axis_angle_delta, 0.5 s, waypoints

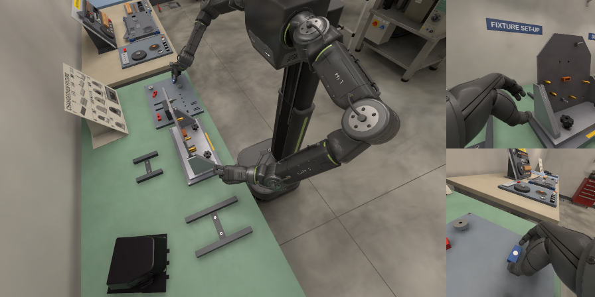R 462 -475 917, 47 5 -88, 5 -100 -3, 26, tips 13 13 104, 12 65 105, 5 36 62, -9 34 56, -18 33 50. L 446 313 1035, 30 -73 -62, -89 2 -46, 30, tips 12 -18 104, 20 -61 106, 5 -61 106, -8 -34 56, -18 -33 50. Base. Camera 522 691 1701, -14 -56 -82, -92 38 -11

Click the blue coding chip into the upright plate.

right position: 0.3 0.0 -0.9; rotation: -0.69 -0.68 -0.26 0.1; gripper: 0.6; thumb: 0.0 1.1 -0.1; index: 0.1 -1.3 -0.2; middle: 0.0 0.1 -0.1; ring: 0.0 0.0 -0.1; little: 0.0 0.0 0.0
left rotation: -0.99 -0.15 -0.07 0.1; gripper: 3.0; thumb: 0.0 0.0 -0.1; ring: 0.0 0.0 -0.1; little: 0.0 0.0 0.0
base: 0.0 0.0 0.0
